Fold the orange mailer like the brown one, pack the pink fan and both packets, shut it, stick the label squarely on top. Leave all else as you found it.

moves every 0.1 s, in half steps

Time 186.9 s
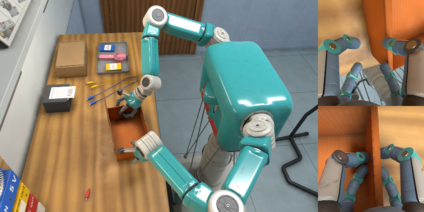C549 R465731441437577486537545581022t500487621i521500621m500523621r486500621e501650508 L492721381487591541423465554047t500531623i529500623m500471623r471500623e550673308

Rr507500497
Rt500503499
Ri495500499m500495499
Rt500503499i493500498m500493498r504500498
Rt500504498i492500497m500492497r505500498
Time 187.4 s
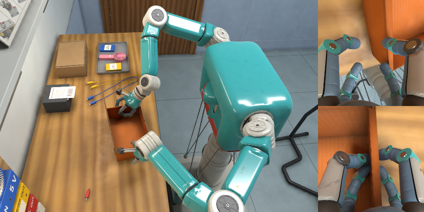C549 R464731441437576485537546581017t500490620i519500621m500520621r491500619e501650509 L492721381487591541423465554047t500531623i529500623m500471623r471500623e550673308

Rt500504498i492500496m500491497r505500497 Lt500499500
hold
Rm499493497
Ri493500497
L502504500
L502496498
L504488498
Rt500502499i495500498m499496499r502500499 L504486504496492498500
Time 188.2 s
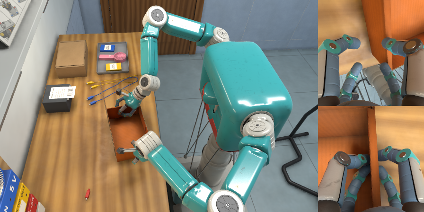C549 R464731441437576485537546581014t500491620i517500620m500519621r492500618e501650508 L492721381488591540423466554046t500530623i529500623m500471623r471500623e550672308

Rm499496499r503500499 L505488512492484498500
R502498502m499496499 L503488516490482499500
Ri494500498r504500498 L503490514492482498500
Rt500503498m499495498 L502494508
Ri494500497m499495498r505500497 L502500504498496500500
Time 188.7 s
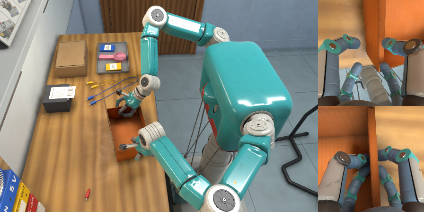C549 R465731441437576485536546581015t500491620i517500620m500519621r491500618e501650508 L493719384484593532416470545046t500530623i529500623m500471623r471500623e547670310

Rm499495498 L502504500
Ri493500497m499495498 L502506500
Rt500504498m499494498 L502512500
Rm499495498 L502520500r500500501
Rm499495498r506500497 L502526500
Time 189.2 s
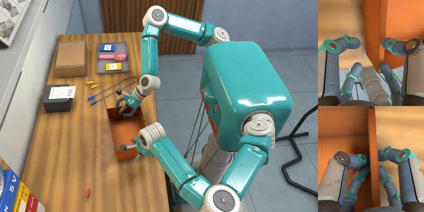C549 R465731441437576485537546581014t500491620i517500620m500519621r492500618e501650508 L493720384484593532415470544046t500530623i529500623m500471623r471500621e547670310

Rm499495498 L502530498
Rm499495498 L502530496r499500504
Rm499495498
Rm499495498r506500496 Lr499500505
Rm499495498
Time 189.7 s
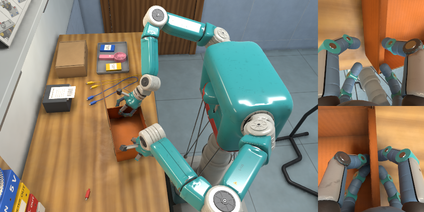C549 R465731441437576485537546581014t500491620i517500620m500519621r492500618e501650508 L493720384484592534415469543046t500530623i529500623m500471623r471500620e547671310

Rt500503499i495500498m499496499r504500498 Lr499500506
Rt500501499i498500499m500499499r502500499 Lr498500506
Rt500499500i501500500m500501500r499500500 Lr498500506
Rt500498500i502500500m500502500r498500500
Rt500497500i503500500m500503500r496500500 Lr497500506
Rt500496500i504500500m500504500r495500500
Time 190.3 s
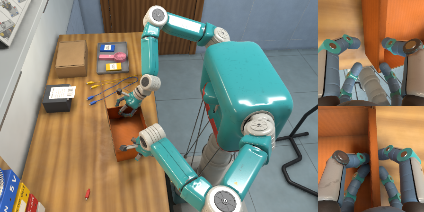C549 R465731441437576485536546581020t500488620i520500621m500522621r489500619e501650508 L493720384484592535416469543046t500530623i529500623m500471623r471500623e547671310

Rt500489502i507500501m500507501r490500503
Rt500487502i507500502r487500504
Rt500490502i504500502m500503501r486500504 Lr496500504
Rt500496501i500500501m500499501r488500503
Ri498500501m500497501
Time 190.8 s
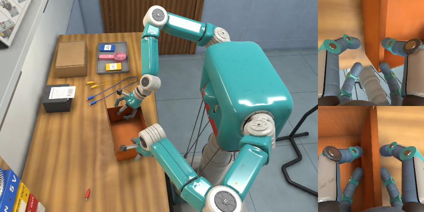C549 R465730441437576485536546581038t500475623i526500623m500527622r474500623e501650508 L493719384484592535416469543046t500530623i529500623m500471623r471500623e547671309

Rr495500502 Lr495500504
Rr498500501
Rr501500501
Rr503500500
R500498502502496500500r504500500e502492500 Lr495500504
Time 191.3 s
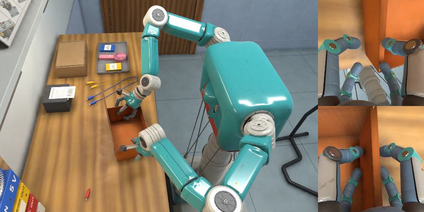C549 R465730441437576485537546581035t500476623i524500623m500524623r470500625e501650509 L493719384484592535415469543046t500530623i529500623m500471623r471500623e547671309

R500498504502492500500r505500499e502492506
R492498502500492500500r505500499e501498510
R480500499r506500498e498504508
R474498495500498500500r506500498e498506500 Lr495500503
R476500493t500503500i495500500m500496500r504500499e498506496
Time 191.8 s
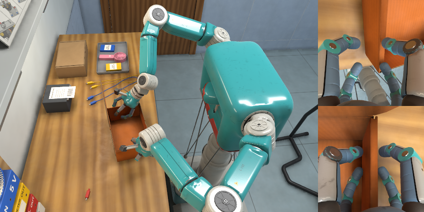C549 R462730441438576482532546583035t500476623i524500623m500524623r474500624e501650510 L493719384484592535415469543046t500530623i529500623m500471623r470500623e547671309

R486500497t500504500m500495500r502500499e500502496 Lr495500503
R496500500t500504500i494500500m500495500r501500500e500500500 Lr495500504
R500500498t500504500i494500500m500495500e500500498
R502502498t500504500i494500500m500495500
R502502498t500504501i499500500m500495500
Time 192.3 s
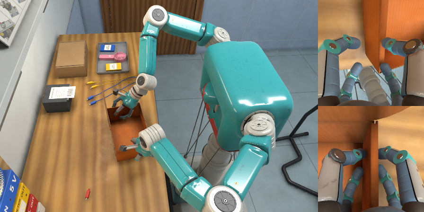C549 R461730440438576482532546583023t500481623i518500624m500518624r475500623e501650509 L493720384484592535415469543046t500530623i529500623m500471623r470500622e547671310

R502502496t500501499i495500497m500496498r505500498
Rt500505497i489500494m500491495r510500496 Lr495500505
R500500496t500509495i483500491m500486492r515500494
Rm500486492r512500495
Ri485500493m500486493r506500498
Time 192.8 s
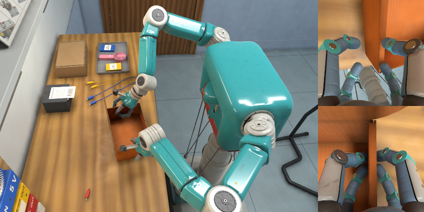C549 R461731440438577483533545583014t500487621i515500622m500515622r486500619e501650508 L493720384484592535415469543046t500530623i529500623m500471623r470500622e547671309

Rt500503498i486500493m501487493r500500501
Rm501487494 Lr494500505
Rm501487494
Rm502488494
Rm502488494r500501500
R502504494496496500500i488501494m502489494r500501500
R502510496i488501494m503489494r499501500
R502516496496496498500t500501499i488501494m503490494r504500497 Lr494500505
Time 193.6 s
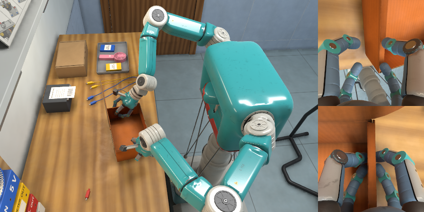C549 R461731440437576483534545582013t500487620i513500622m500513621r486500620e501650508 L493720384484592535415469543046t500530623i529500623m500471623r470500623e547671309

R502522496496494498500i488501494m503490495r504500498
R502528496i489501494m503491495r503500498
R502534496t500503499i490500495m500491496 Lr493500505
R502538496
R502540496 Lr492500505
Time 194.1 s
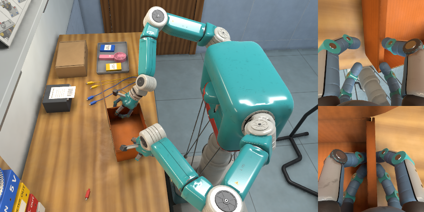C549 R461732441438577484535545582013t500486620i513500621m500513621r487500619e500651508 L493719384483592535415468543046t500530623i529500623m500471623r471500623e547671310

R502540496494490500500
hold
Lr491500504
hold
hold
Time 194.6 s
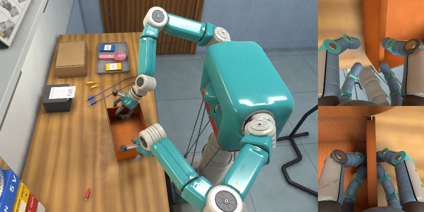C549 R461732441439578484535545582013t500487620i513500621m500513621r487500618e500652508 L493719384483592535415468543046t500530623i529500623m500471623r471500623e547671310

R500536500492488502500t500502499i492500496m500493497r500500501 Lr491500504
R500536502490488503500t500501500i493500497m500494498r499500501 Lr490500504
R498536504488486505500
R498538506488484503500t500501500i493500497m500495498r499500501
R496540508488484503500t500500499i493500497
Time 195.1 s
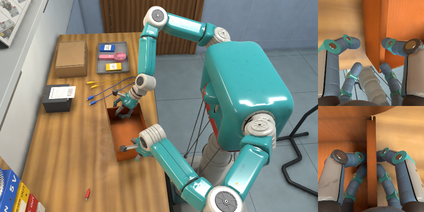C549 R461732440440578482535546582015t500487621i514500622m500515622r486500620e500652510 L493719384483592535415468543046t500530623i529500623m500471623r470500623e547671310

R497542510488484503500t500499500i493500497r499500500
R497542510488484503500r499500500
Lr498500503
R497540510i493500497 Lr500500503
Lr502500503
Rr499500500 Lr503500502
Lr504500502
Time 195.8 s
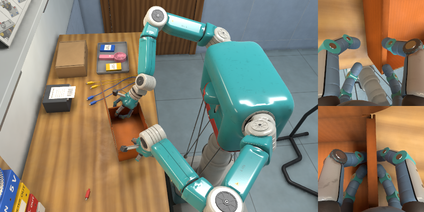C549 R461732440440577480533547582016t500486621i515500622m500516622r484500620e500652510 L493720384484592535415469543046t500530623i529500623m500471623r464500624e547671309

Ri493500497 Lr505500502
Rm500494497 Lr506500502
Lr507500502
Rm500494498 Lr508500501
Lr509500501
Lr510500501
Lr510500501
Lr511500501
Lr512500500
Lr512500500
Lr513500500
Lr514500500
Lr514500499
Lr515500499
Lr515500499
Lr516500499
hold
Lr516500498
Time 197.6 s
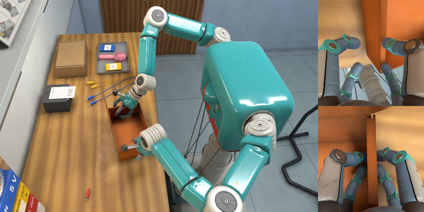C549 R461732440440577480533547582017t500486621i515500622m500516622r484500620e500652510 L494720385484592535416469543046t500530623i529500623m500471623r468500623e547671310

Lr517500498
hold
Lr517500498
hold
hold
Lr518500498
hold
hold
Lr519500498
hold
Lr519500497
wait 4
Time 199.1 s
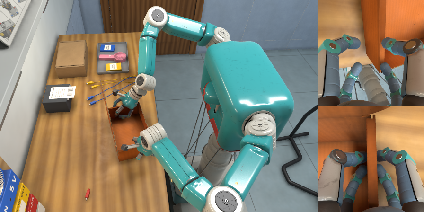C549 R461732440440577480533547582017t500486621i515500622m500516622r484500620e500652510 L494720385484592535416469544046t500530623i529500623m500471623r469500623e547671310

hold
Lr519500496
hold
hold
hold
hold
Lr519500496
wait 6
R498532506496488498500e495516518
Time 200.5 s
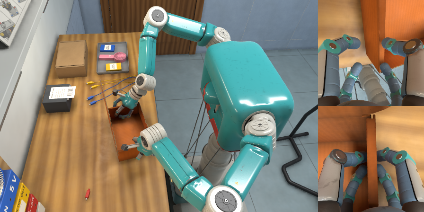C549 R461732440440577480533547582017t500486621i515500622m500516622r484500620e500652510 L494720385484592535416469544046t500530623i529500623m500471623r470500623e547671310

R502522504502488496500e500500504
R500510500502490496500t500498501i497500499m500498499r498500501
R500500496502490494500t500494502i504500501m500505501r495500503
R498494496500492492500t500492502i509500501m500509502r493500503
R496492496499494490500i509500501m500509501r494500502
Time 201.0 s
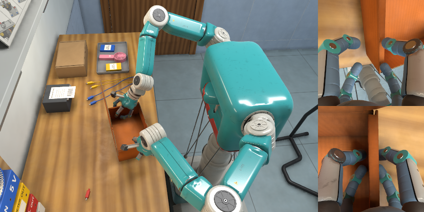C549 R462733441447583485535538585024t500480622i518500623m500518623r480500622e501649507 L494720385485592535416469544046t500530623i529500623m500471623r470500622e547671310

R494494496500496492500t500496501m500507501r496500501 Lr519500497
R494496496500498494500i503500500m500503500
R496498498
hold
hold
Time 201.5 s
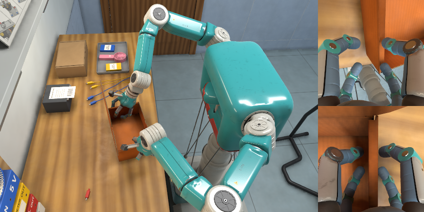C549 R462732441451586484536537586034t500477623i524500623m500524623r477500623e501648508 L494720385485592535416469544046t500530623i529500623m500471623r470500622e547671310

hold
Lr520500498
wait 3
R496502498
R494504498
R494506498
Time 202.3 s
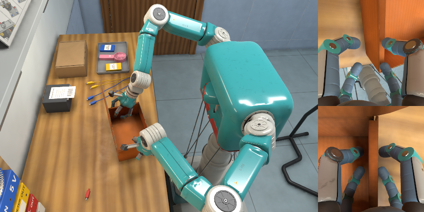C549 R462732440451586484536537586034t500477623i524500623m500524623r477500623e501649508 L494719385485592535416469544046t500530623i529500623m500471623r470500624e547671310

hold
Lr520500496
hold
R496498498t500496500i503500500m500503500r496500500
R494490498502500496500t500494500i506500500m500506500r494500500
R490480499504500492500i505500500m500505500 Lr519500496
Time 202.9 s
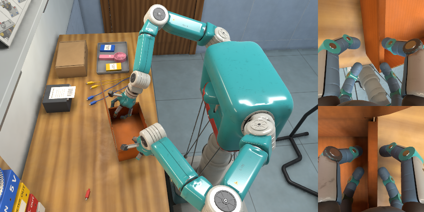C549 R461732441452586484536536586039t500473623i526500623m500526623r474500623e501648508 L494720385485592535416469544046t500530623i529500623m500471623r470500623e547671310

R498464502505500486500
R510452505507500478500r498500500
R520450507509500474500 Lr519500496
R527452511509500474500
R529454513509500474500
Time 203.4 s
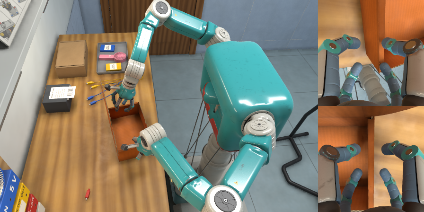C549 R466720443470595490542523588045t500471623i529500623m500529623r470500623e503643511 L494720385485592535416469544046t500530623i529500623m500471623r470500623e547671310

R529460517509500474500
R523480527511500471500
R516502537511502471500
R507516526505502482500e497508510
R498518508502500494500
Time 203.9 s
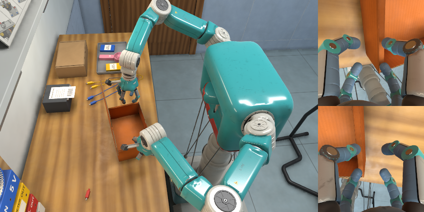C549 R473716450492600497545506589045t500471623i529500623m500529623r470500623e504643515 L494720385485592535416469544046t500530623i529500623m500471623r471500622e547671310

R496514498 Lr518500497
R496512498
R496514498
R496518498
R496524498 Lr518500497
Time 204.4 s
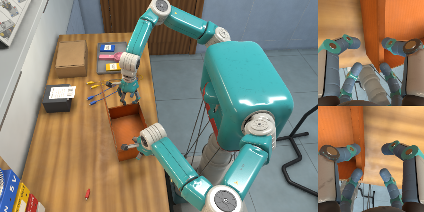C549 R474718450493600497545506589045t500471623i529500623m500529623r472500622e503644515 L494720385484592535416469544046t500530623i529500623m500471623r470500623e547671310

R494530500
R492532500r497500503
R490532503r496500505
R490532503r495500505
Rt500499500r494500506 Lr517500498
hold
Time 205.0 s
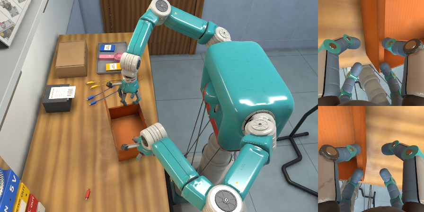C549 R474719450493600495545508589045t500471623i529500623m500529623r473500619e503645515 L494720385484592535416469544046t500530623i529500623m500471623r471500623e547671310

Rr493500507
Rr492500507
Rr490500508
Rr489500508
R488524503r487500508 L491524490r516500498
R488518503506502502500r486500508 L491518490492500498500
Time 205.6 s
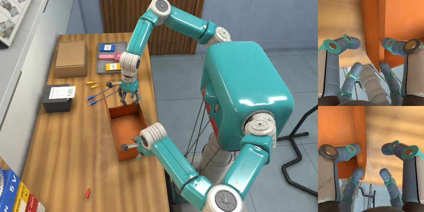C549 R474718450494600495545507589046t500470623i529500623m500529623r473500623e503645515 L494719385484593535416469544046t500530623i529500623m500471623r470500624e547671310

R496518504506504502500r486500506 L493516490492502498500
R506520504504506502500r487500505 L493516490494504500500
R518522505504510502500r486500504 L496518492494508502500
R526522507504512502500r484500504 L498518492494510502500r517500496
R533520510504512500500r480500504 L498518492494512500500
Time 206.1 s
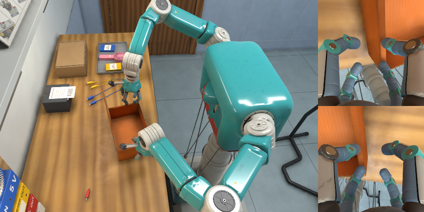C549 R477718450493600496552507585046t500470623i529500623m500529623r479500623e504643516 L493720384487593534419470550046t500530623i529500623m500471623r479500623e547671310

R537518510504512500500r476500504 L500514494496512500500r511500496
R532518508504510500500r475500504 L502508498496512500500r494500500
R530518506504510500500r473500504 L502508500496510498500r487500502
R524518505r472500504 L502508500498508498500
R518516503502504498500r470500504 L502506500t500498500r492500502
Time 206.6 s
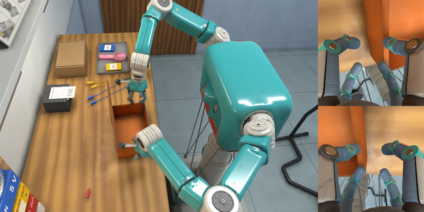C549 R483718452492600498559506581046t500470623i529500623m500529623r478500622e505640518 L493721384488593534424469557048t500531623i529500623m500471623r475500622e547672310

R512508501r468500504 L502500500r494500501
R508500500r468500504 L502490500498502498500r494500501
R506488498r470500503 L500476502t500497499r493500501
R504476498 L500466502t500499500r492500502
R502464500r495500500 L502462500r497500501
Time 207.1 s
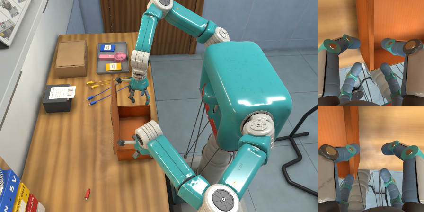C549 R485715452494600498559505580046t500470623i529500623m500529623r447500626e506638518 L493715384490594534424470558045t500529623i529500623m500471623r469500623e546670310

R502460500r517500498e512478501 L502462498t500501500r501500500
R502472500r522500498 L502474500
Rr518500498 L502490500
hold
Rr505500499
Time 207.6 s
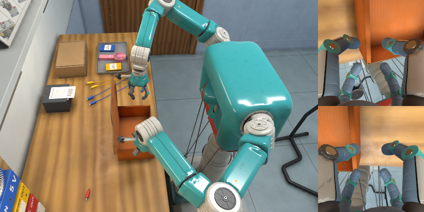C549 R485710452493600499559505580046t500470623i529500623m500529623r469500624e508635518 L493711383490594534424471558046t500530623i529500623m500471623r470500623e546668311

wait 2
R504498502
R506496502
hold
R504496502
hold
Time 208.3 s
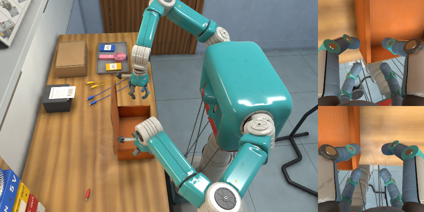C549 R485710452493600499559505580046t500470623i529500623m500529623r470500623e508635519 L493711383490594534424471558046t500530623i529500623m500471623r470500623e546668311

hold
R492476534500500502500t500498500i503500500m500503500r497500500 L499462490502502502500t500498500i498500500m500502500r502500500
R480456571500502506500t500489500i512500500m500511500r489500500 L499432476502508506500t500495500i495500500m500505500r505500500
R477462593499502512500t500481500i519500500m500519500r481500500 L501440472503516514500
R479478601499502518500t500476500i524500500m500524500r476500500 L500466470505524520500t500495500i495500500m500505500r505500500
